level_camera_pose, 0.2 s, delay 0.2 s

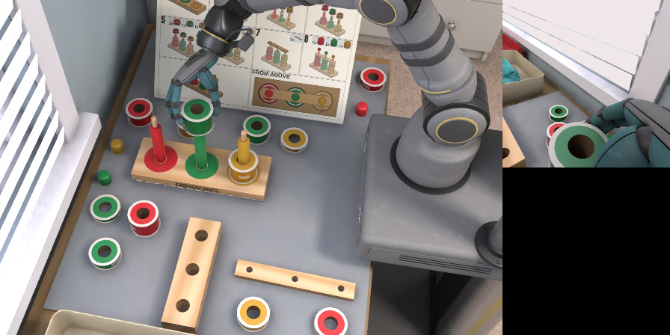R -82 891 722, 16 83 -54, -96 1 -27, 51, tips 12 7 104, 20 71 106, 5 71 105. Base. Camera 1848, 1 83 56, 100 -2 0
R480723430516583446404501473051t500500500i500500500m500500500 B500500500

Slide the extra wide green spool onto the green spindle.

R479734430516583447404501473036t500515499i499494500m500491499
